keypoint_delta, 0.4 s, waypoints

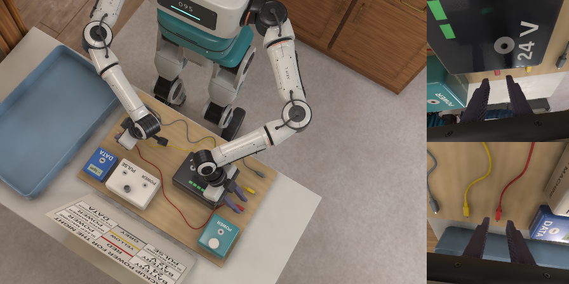R -212 1593 603, -40 88 25, -53 0 -85, 34. L 189 1591 359, 49 82 -30, 51 0 86, 34. Base. Camera 2467, 6 94 34, 100 -6 0

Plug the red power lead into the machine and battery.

R500526500500499500500499500 L500527501501498498501497498
